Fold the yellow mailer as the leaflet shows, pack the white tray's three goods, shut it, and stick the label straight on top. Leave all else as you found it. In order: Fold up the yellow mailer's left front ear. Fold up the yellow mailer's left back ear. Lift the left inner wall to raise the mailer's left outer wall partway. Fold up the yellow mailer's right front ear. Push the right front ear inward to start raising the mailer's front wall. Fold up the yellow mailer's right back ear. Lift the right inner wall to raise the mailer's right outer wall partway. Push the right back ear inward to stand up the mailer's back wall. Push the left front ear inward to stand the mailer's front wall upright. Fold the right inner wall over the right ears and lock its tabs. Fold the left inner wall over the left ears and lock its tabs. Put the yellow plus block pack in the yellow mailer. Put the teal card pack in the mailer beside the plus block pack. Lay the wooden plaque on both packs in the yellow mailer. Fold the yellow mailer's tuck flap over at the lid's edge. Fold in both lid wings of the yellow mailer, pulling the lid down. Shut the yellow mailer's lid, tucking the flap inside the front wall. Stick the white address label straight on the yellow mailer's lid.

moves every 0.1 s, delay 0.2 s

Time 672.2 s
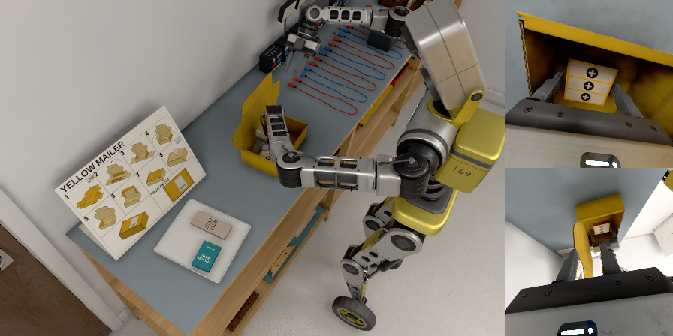C553 R537744542467575443586500449040e627701560 L519792485500600500414500551090e529720416

L500497500
L500487500
L500475500
L500462499
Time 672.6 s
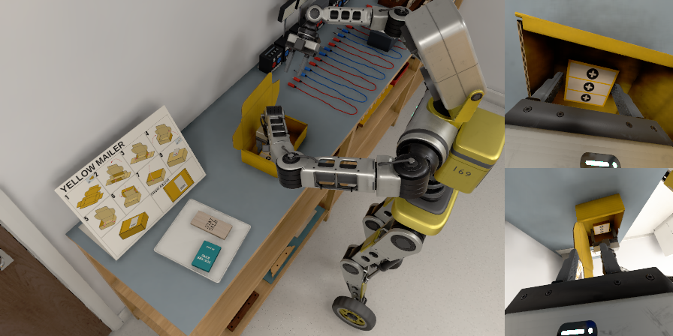C553 R537744542467575443586500449040e627701560 L519792485500600500414500551089e529720415

L499454496
L494457486
L487466473499499500500
L482480462499498499500e496488465
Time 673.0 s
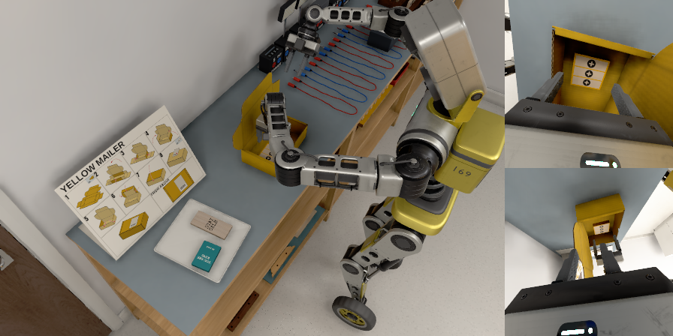C553 R537744542467575443586500449040e627701560 L519775484500600501414499551089e528713413

L480492457500498499500e498493459
L479499454500498500500e500497460
L478500454500498500496e503499460
L477500454500498500500e505498462
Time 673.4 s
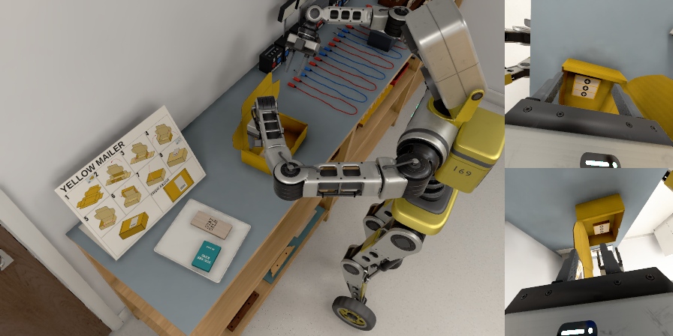C553 R537744542467575443586500449040e627701560 L511768467500600500412500548089e526708398

L477502454500498500496e506499466
L476504455499498500500e507499470
L476504455499499500496
L476504455500499500500
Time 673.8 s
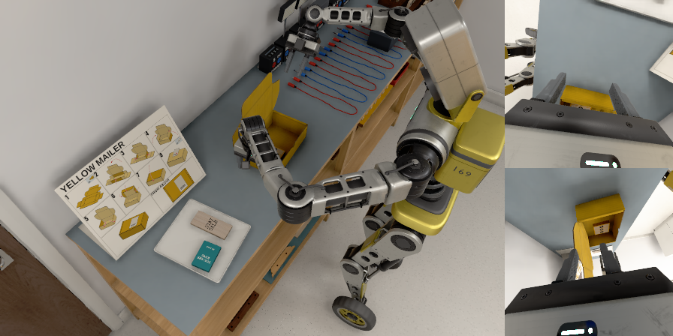C553 R537744542467575443586500449040e627701560 L501768446500600501411500546081e528707381

L475505455500498500496
L475506456
L476506456500499500500
L476505456500498500500
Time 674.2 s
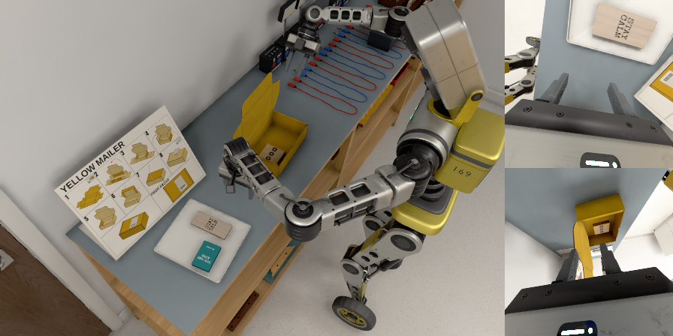C553 R537744542466575443586500449040e627701560 L491770429500600500410500544073e532708370

L476505456
L475506456499499500500e504499493
L475506455499498501500e504498494
L475505456500498501500
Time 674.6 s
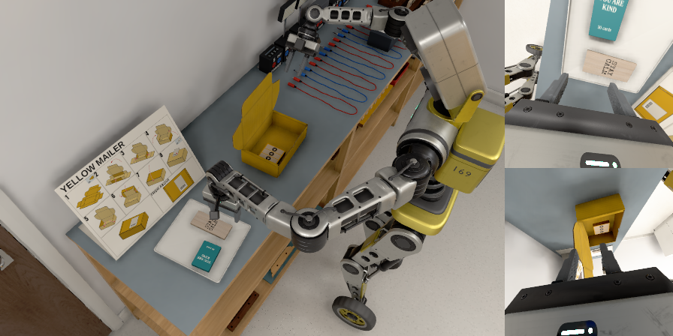C553 R537744542467575443586500449040e627701560 L479773407501600501409500542073e535709363

L477505458
L481504466500499500500
L487503476
L493502488
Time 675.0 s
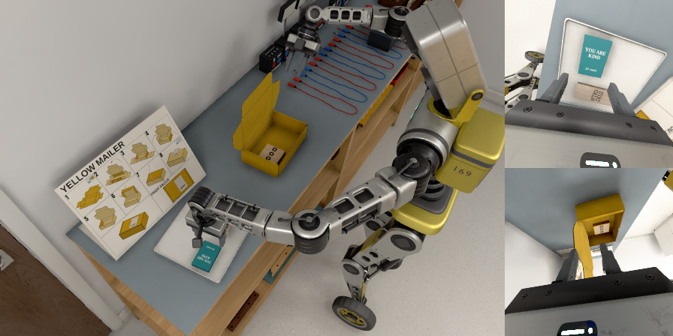C553 R537744542467575443586500449040e627701560 L469775388500600501408500540073e535709362

hold
hold
hold
hold
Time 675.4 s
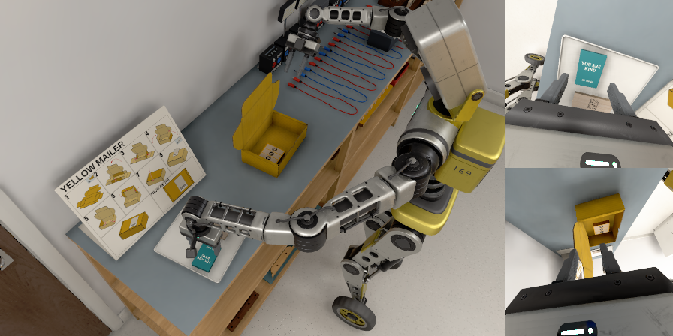C553 R537744542467575443586500449040e627701560 L466776384500600501408500540073e534710364

L500509500
L499519500
L499530500
L499535500
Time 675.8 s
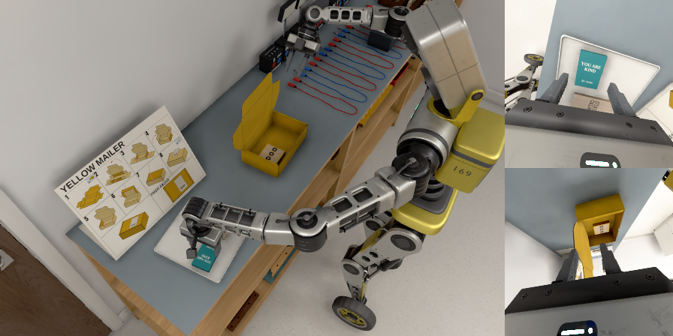C553 R537744542467575443586500449040e627701560 L466778384500600500408500539073e534710364

L500530500
L500520500
L500510500
hold
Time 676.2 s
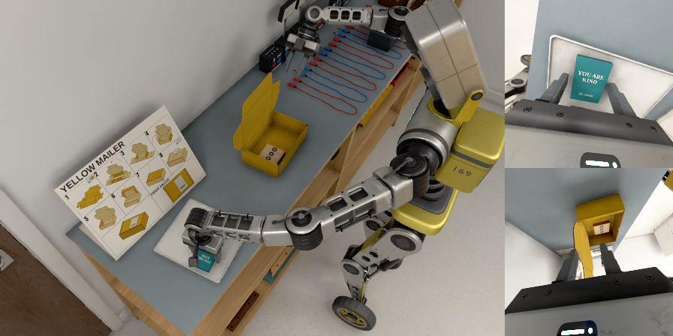C553 R537744542467575443586500449040e627701560 L466791384500600500408500539073e533716368

hold
L500500500500500500496
hold
hold
L500500500500500500496
